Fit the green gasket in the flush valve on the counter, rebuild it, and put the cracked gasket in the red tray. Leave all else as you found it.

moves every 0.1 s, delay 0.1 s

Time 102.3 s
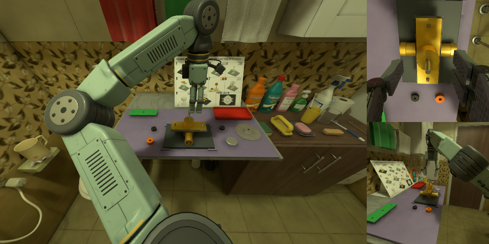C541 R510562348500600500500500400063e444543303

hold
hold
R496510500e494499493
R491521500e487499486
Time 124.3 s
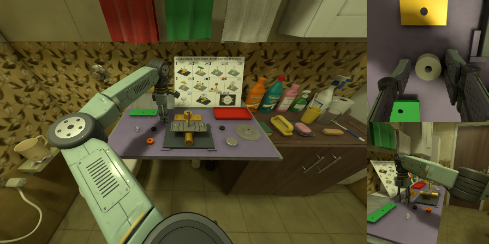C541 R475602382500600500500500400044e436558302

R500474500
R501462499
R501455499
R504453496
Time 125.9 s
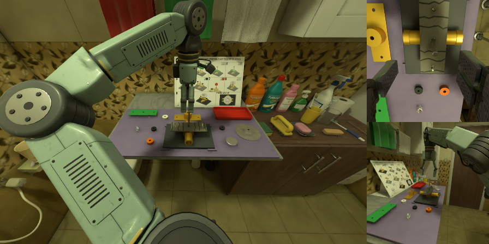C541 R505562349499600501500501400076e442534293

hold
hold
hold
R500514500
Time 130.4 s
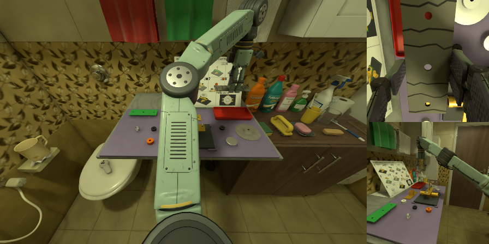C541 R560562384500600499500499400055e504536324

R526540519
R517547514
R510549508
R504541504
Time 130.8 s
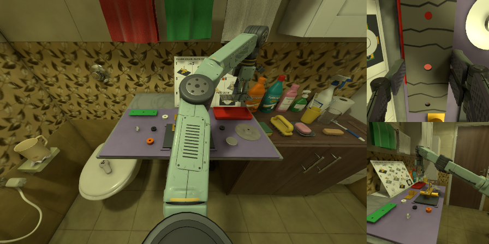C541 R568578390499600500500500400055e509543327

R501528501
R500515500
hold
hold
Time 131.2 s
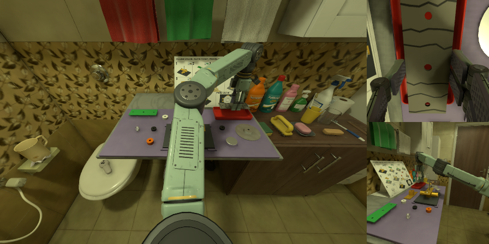C541 R568589390500600500500500400055e505549329

hold
R501511499
R502522499
R502527500
R500523500
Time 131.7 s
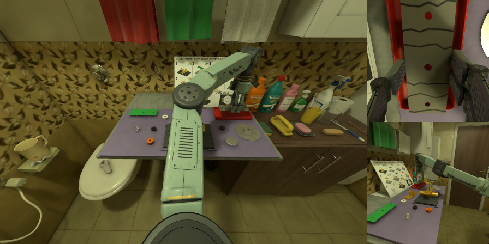C541 R569595390500600500500500400055e503552331

R500516500
R500512500
R500506500
hold
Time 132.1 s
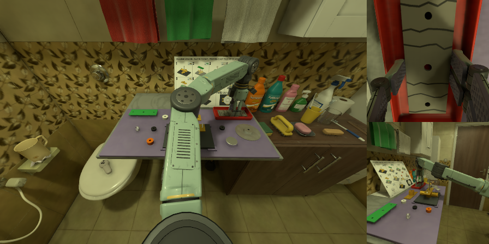C541 R569602390500600500500500400055e502555332

hold
R500500500500500500510
R500500500500500500507
hold
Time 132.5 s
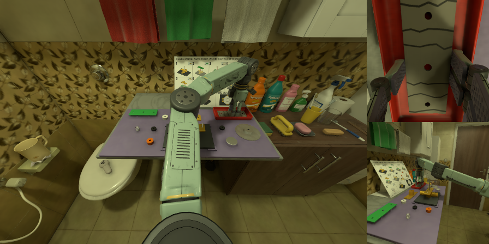C541 R569602390500600500500500400059e502555332

hold
hold
hold
R500488500
R499476500
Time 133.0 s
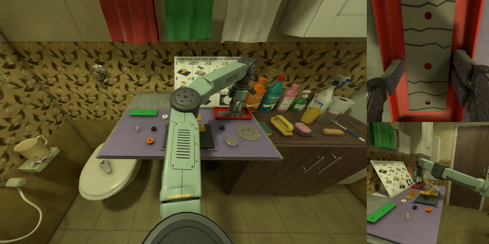C541 R569600390500600500500500400063e502554331

R496465500
R491461500
R479464500
R467472501
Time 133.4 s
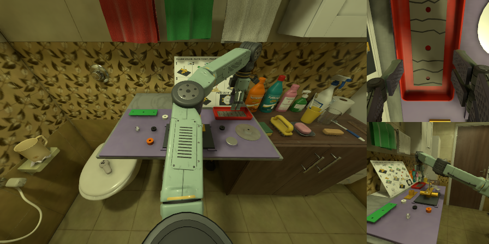C541 R564584390500600500500500400062e502547329

R456484501
R450494501
R446499502
R445499502
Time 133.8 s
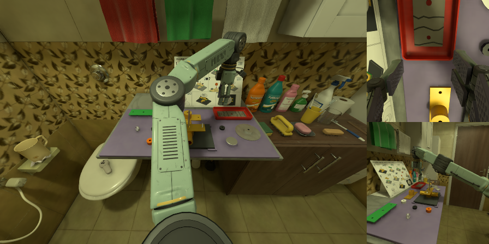C541 R543580391500600501500501400062e485544326

R445500501
R447500501
R445501501
R446501501
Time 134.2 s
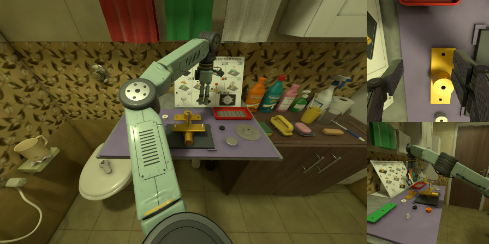C541 R519580391500600500500500400062e468544320

R446500502
R447499502
R445500501
R445500501
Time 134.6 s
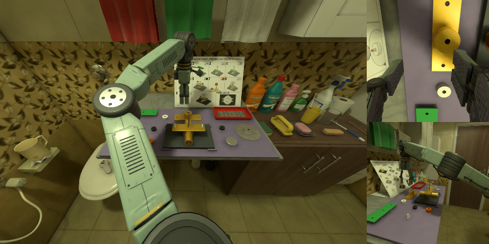C541 R495580391500600500500500400062e456545314

R446500501
R445500501
R445501502
R446501502
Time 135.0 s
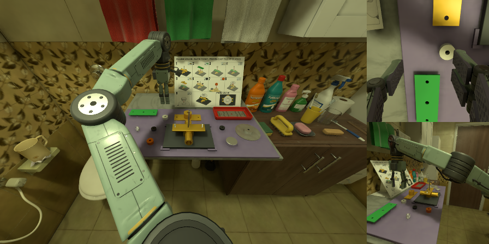C541 R471580392501600500500500400062e448547309

R447500501
R448501501
R455506501
R464511501
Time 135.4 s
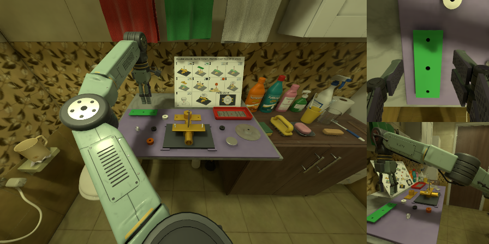C541 R448581392501600500500500400062e445548307

R478517501
R490520501
R497514500
hold
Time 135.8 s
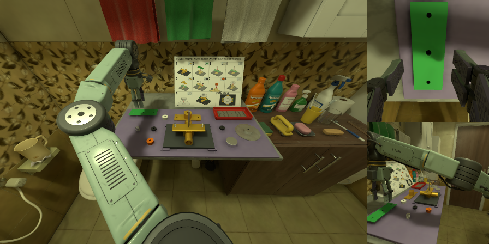C541 R442588392500600500500500400063e442552305

hold
hold
R501511501500501500514
R501521500
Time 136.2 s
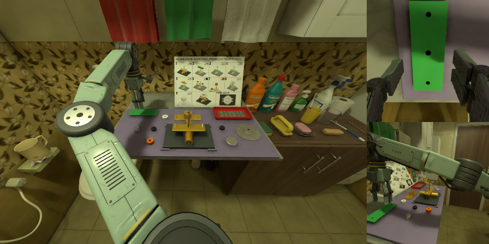C541 R442589392500600500499500400063e441553305

R500526500
R500524500
R501519500
R500512500
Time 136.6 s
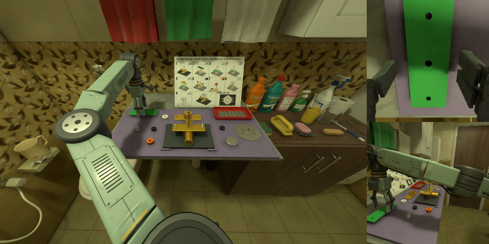C541 R443600392500600500499500400077e438557304

R500506500
hold
hold
R500500499500500500463
hold
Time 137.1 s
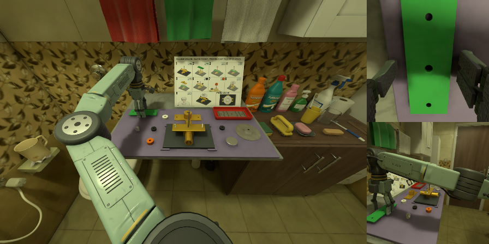C541 R443601392500600500499500400076e437558304

hold
hold
hold
hold
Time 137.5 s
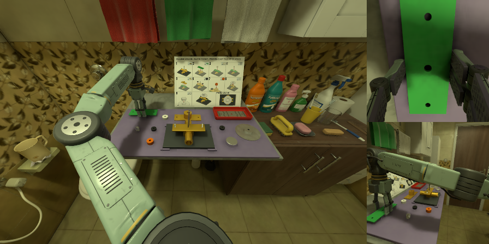C541 R443601392500600500499500400056e437558304

hold
hold
hold
hold
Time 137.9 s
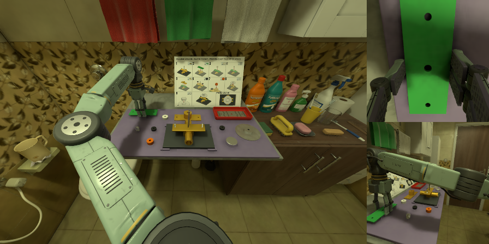C541 R443601392500600500499500400055e437558304

R500487500
R500473500
R501460500
R502453499
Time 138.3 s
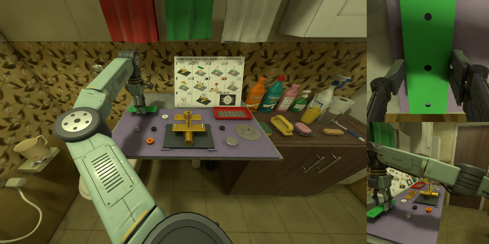C541 R443591392500600500499500400055e440553305

R506450496
R512452492
R519458486
R526464481500499500500
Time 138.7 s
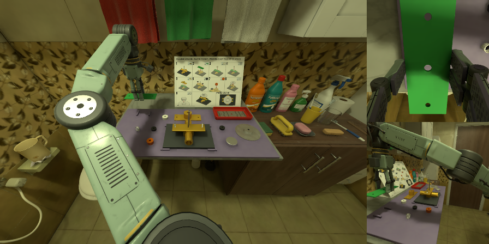C541 R448570388500600500499500400055e446543305

R533472477
R538480474
R540489472
R541496471
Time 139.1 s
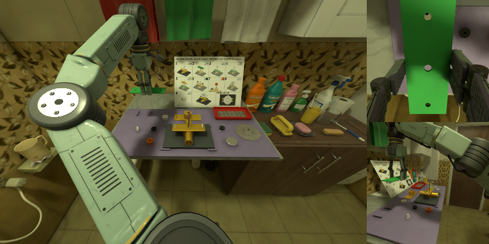C541 R462561379499600501500501400055e444538299

R541499471
R543500470e496492488
R543500470e498491489
R542500471
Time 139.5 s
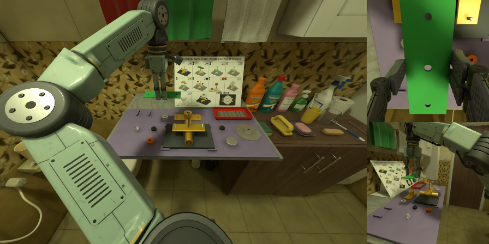C541 R482560365499600501500501400055e441533292

R542501471
R541501471
R538502473e501504505
R532503477e501508510
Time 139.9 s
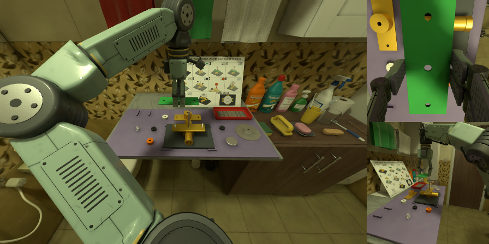C541 R500560353499600501500501400055e442532291

R520509486
R511512493
R504509497
hold
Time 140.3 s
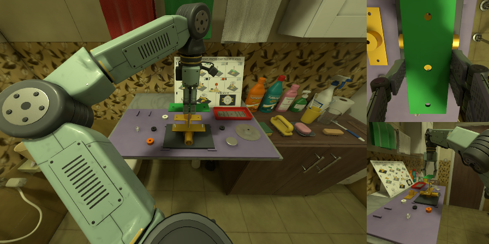C541 R506564348500600500500500400055e442534293

R500501500
hold
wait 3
R500501500
R500503500
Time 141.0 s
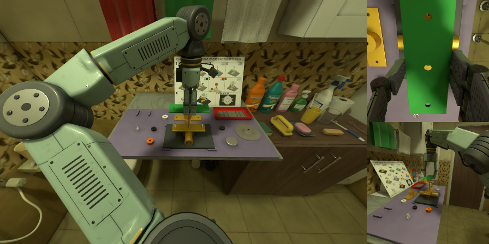C541 R506565348500600500500500400055e441534293

R500504500
R500505500
R500505500
R500505500
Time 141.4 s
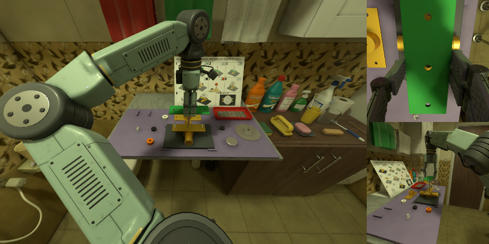C541 R506567348500600500500500400055e441535293

R500504500
R500505500
R500505500
R500504500
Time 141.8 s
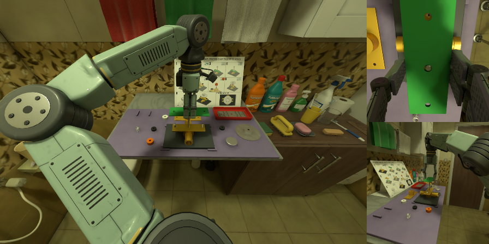C541 R506569348500600500500500400055e440536293

hold
R500500500
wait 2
R500511500
R500523500
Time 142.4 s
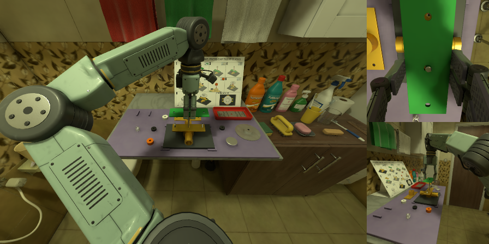C541 R506570348500600500500500400055e439537293

R500528500
R500526500
R500520500
R500513500
